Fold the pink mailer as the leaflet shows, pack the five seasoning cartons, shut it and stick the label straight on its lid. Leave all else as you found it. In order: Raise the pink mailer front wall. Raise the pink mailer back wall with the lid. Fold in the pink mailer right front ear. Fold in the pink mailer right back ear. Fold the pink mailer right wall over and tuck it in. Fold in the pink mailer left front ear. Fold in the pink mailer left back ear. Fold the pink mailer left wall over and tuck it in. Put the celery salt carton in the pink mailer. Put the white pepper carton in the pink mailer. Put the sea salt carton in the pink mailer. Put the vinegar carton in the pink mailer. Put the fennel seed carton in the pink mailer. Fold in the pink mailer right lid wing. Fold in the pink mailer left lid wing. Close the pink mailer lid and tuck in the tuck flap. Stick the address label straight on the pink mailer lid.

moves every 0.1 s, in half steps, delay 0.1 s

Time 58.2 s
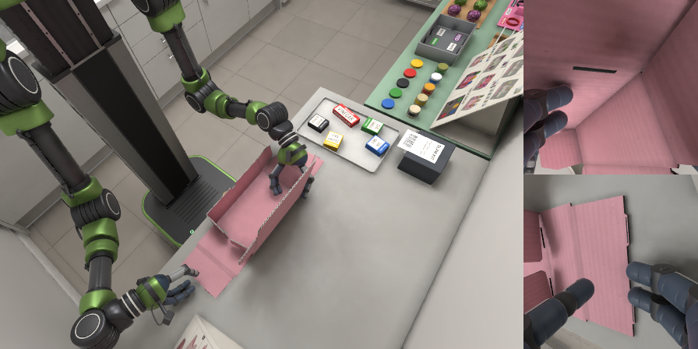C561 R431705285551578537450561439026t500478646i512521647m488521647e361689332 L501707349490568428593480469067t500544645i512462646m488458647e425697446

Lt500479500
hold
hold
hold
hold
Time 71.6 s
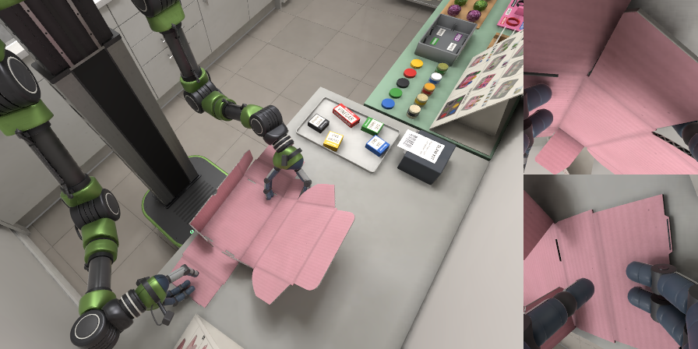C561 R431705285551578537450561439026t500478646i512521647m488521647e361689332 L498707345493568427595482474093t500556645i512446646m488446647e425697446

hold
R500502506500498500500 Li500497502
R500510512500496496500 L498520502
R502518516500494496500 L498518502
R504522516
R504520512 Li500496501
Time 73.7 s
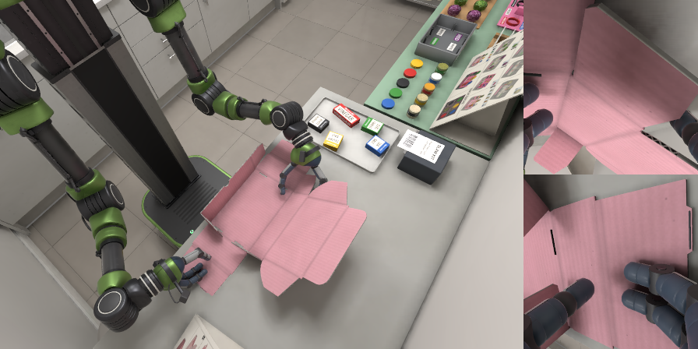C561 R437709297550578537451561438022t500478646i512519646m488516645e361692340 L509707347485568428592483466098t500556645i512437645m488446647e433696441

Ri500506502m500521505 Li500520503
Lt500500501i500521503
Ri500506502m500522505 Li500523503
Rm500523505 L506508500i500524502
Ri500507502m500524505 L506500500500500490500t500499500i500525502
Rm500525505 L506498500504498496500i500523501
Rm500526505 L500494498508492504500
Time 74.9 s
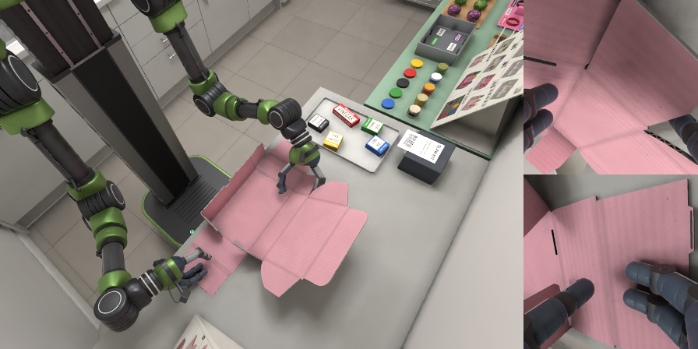C561 R437709297550579537450561438024t500478646i512520647m488517646e361692340 L507706348485573434596495472092t500556646i512449647m488446647e435695440

Rm500530505 L458504506
Rm500531505 L460502502500500500500
Rm500531504 L466504500498502496500
Rm500532504 L472510498492502490500
L478518498488502484500t500493501
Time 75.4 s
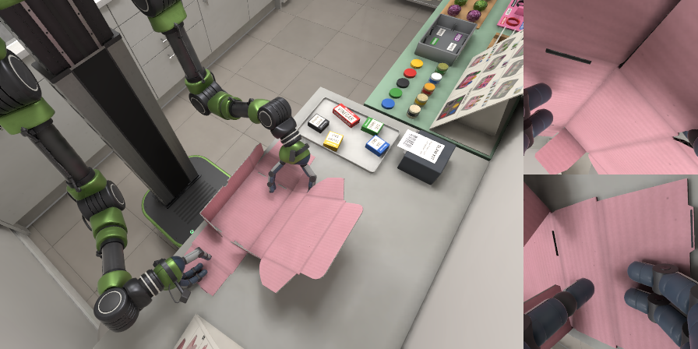C561 R437709297549579537450561438025t500478646i512522647m488518646e361692339 L500706350486574434596495474100t500562644i512446647m488445647e430696442

Ri500504501m500532504 L482524498488502484500t500490502
Ri500503501 L486526496490502486500t500488502
Ri500502501 L488526496t500486503
Ri500501501 L490530494498504494500t500485503
Lt500484503i500499501
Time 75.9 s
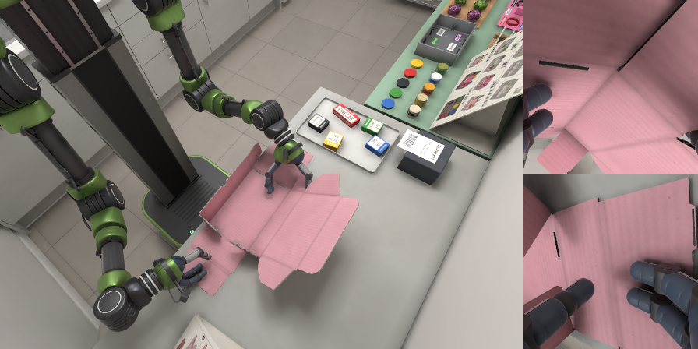C561 R437708297549579537450560438027t500478646i512524647m488520646e361691339 L499707350493569428595484475100t500563644i512446646m488445647e424697447

Ri500500501 Lt500483503
Ri500499500m500531504 Lt500482503i500499502
Lt500481503
Ri500499499 L490532494t500480503
Ri500498499m500532504 Lt500480503
L492532496502500498500t500479502i500500502
L496534502504494498500t500479502
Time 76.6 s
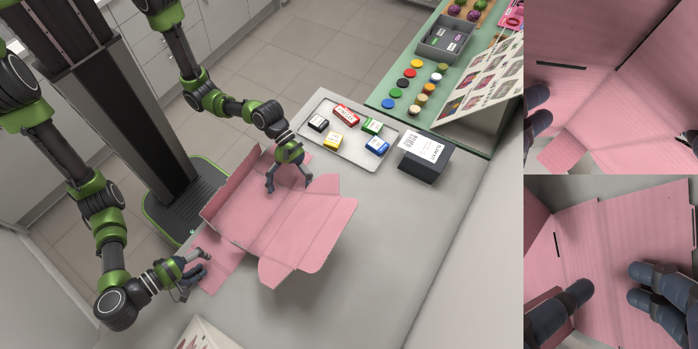C561 R437708297549579537450560438026t500478646i512522647m488520646e361692339 L499707350493569428595484475098t500560645i512444646m488445647e424697447

L500536504508492504500t500478502
L500540502514492512500i500502502
Rm500533504 L500544502516492520500
L498546500518494522500t500481501i500506502
Rm500534504 L496544500514496518500i500509502
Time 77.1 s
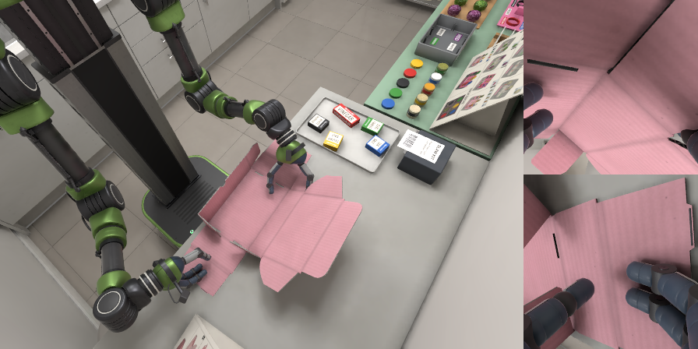C561 R437708296550579537450561438025t500478646i512521647m488519646e361692339 L500708350491572431597491477096t500555646i512438646m488445647e426697445

Rm500534503 L494538498510496510500i500513503
Lt500484501i500516503
Rm500534503 L492530500502498500500t500485501i500519503
Rm500534503 Li500522503
Lt500486501i500524503
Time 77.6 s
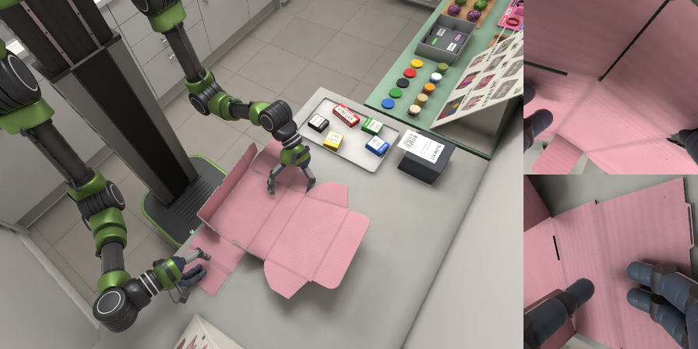C561 R437708296549579537450560438026t500478646i512521647m488520646e361692339 L501710350484575436597502478097t500554646i512434645m488445647e430696442

Li500526503
Lt500486501i500528502
L494524500498500492500t500487501i500530502
L494520502496502490500i500532502
L492516504492500484500t500487501i500533502
L488514506490498478500i500533501
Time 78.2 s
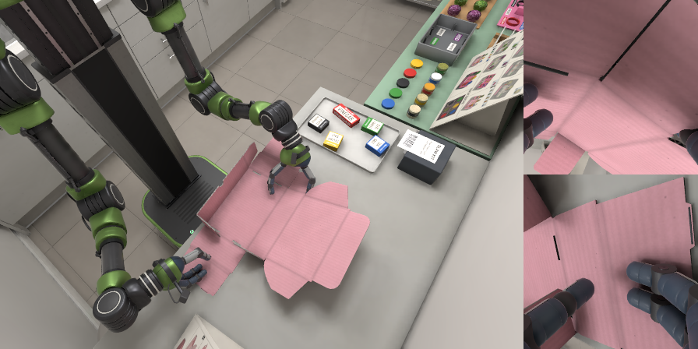C561 R437708296549579537450560438026t500478646i512521647m488520646e361692339 L501710351484574435597501477096t500554646i512437645m488445647e430696442

L484512508488496474500t500488501i500531501
L482514508486494472500i500529500
L480514510486494472500i500522500
L478516510488494476500t500489501i500512500
L482516508492496484500i500502501
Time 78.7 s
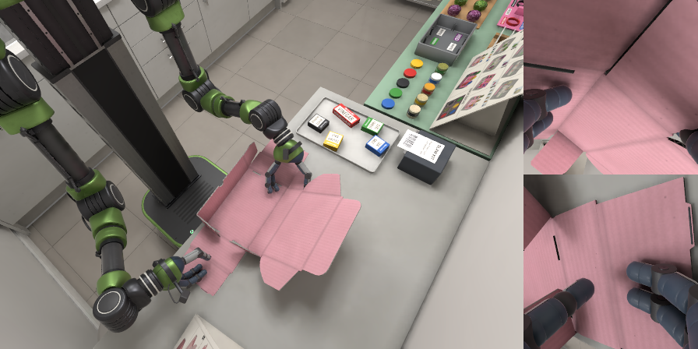C561 R437708296549579537450560438026t500478646i512521647m488520646e361692339 L499708352497570429597484480083t500555646i512464646m488445647e422698449

Li500495502
L492516500t500489501i500490502
Rm500532504 Li500485502
Li500480502
Lt500490501i500476501
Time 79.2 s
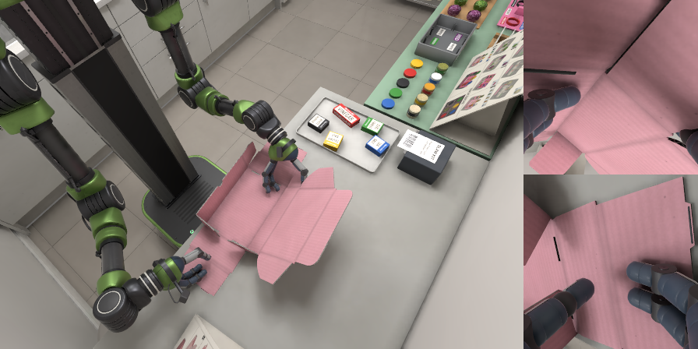C561 R437708296549579537450560438026t500478646i512521647m488521646e361692339 L497707353503567426596476483081t500555646i512468646m488445647e418698453

Lt500491501i500472500
Lt500492501i500468499
Lt500493501i500464498
Rm500531504 Lt500494501i500462496
Lt500495501i500460495
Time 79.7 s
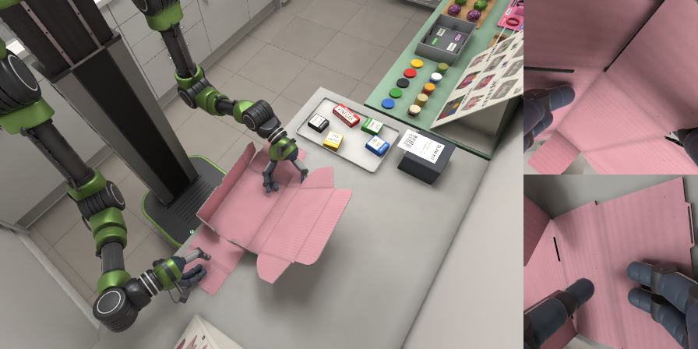C561 R437708296549579537450560438026t500478646i512521647m488521647e361692339 L498707353503567425596476483081t500552646i512462647m488445647e418698453

Lt500496500i500459493
Lt500497500i500459492
Lt500499500i500458491
Li500459490
L496520500506500502500t500505500i500455487m500495500
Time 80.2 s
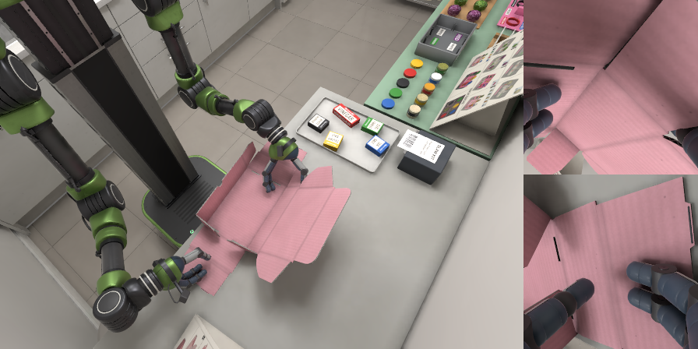C561 R437708296549579537450560438026t500478646i512521647m488521647e361691339 L498706353503566425596478484086t500552646i512452647m488445647e418698452

Rm500530504 L508508504512498510500t500516500i500448482m500487500
L516498508516496518500t500519500i500453483m500485500
L520490506518494522500t500521497i500467483
L518484504516494526500t500509498i500508505
L512492498516494526500t500504499i500524515
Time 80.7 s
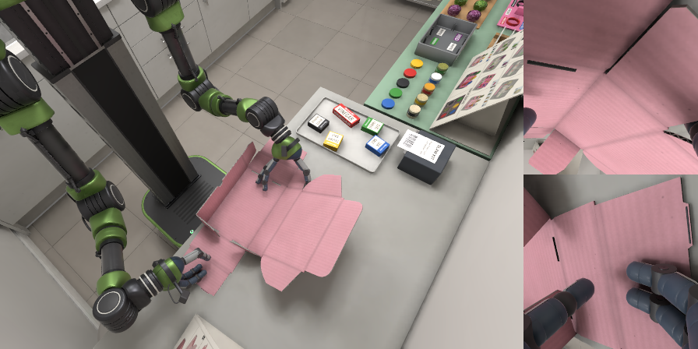C561 R437708296549579537450560438025t500478646i512521647m488519646e361692339 L499706354497572430598489484126t500571646i512401631m488430647e422698448

L506504494514496524500t500499500i500526515
L502510492512498518500t500498501i500517509
L498514494508500512500
Rm500532504 L494512496t500498500i500504501
L490512498502502502500
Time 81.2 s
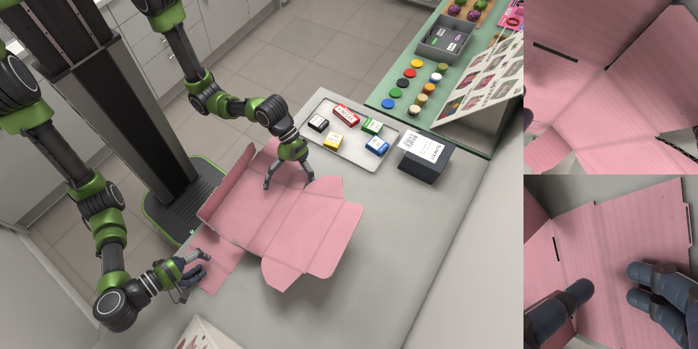C561 R437708296549579537450560438025t500478646i512521647m488520646e361692339 L500706353487577437599506487126t500573646i512427646m488429647e430696442

L490508500500502498500
L490510500498502496500
L492514502496502494500
L496518502496502494500
L498522500496500494500
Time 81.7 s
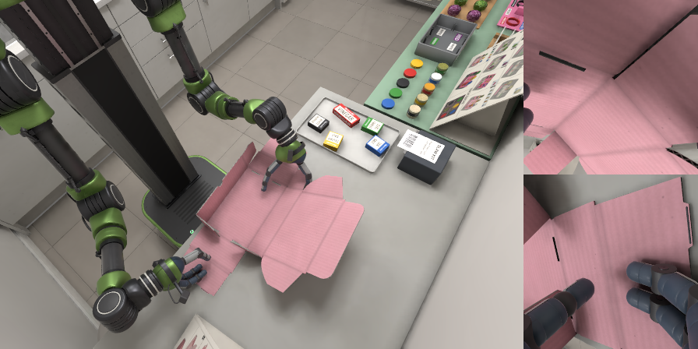C561 R437708296549579537450560438025t500478646i512521647m488520646e361692339 L498709353487577437599505486126t500572645i512429647m488429647e428697444

L498524500496500496500t500499501
L498524500498500496500
Rm500532504 L496526502
L496526502t500497501i500502501
hold
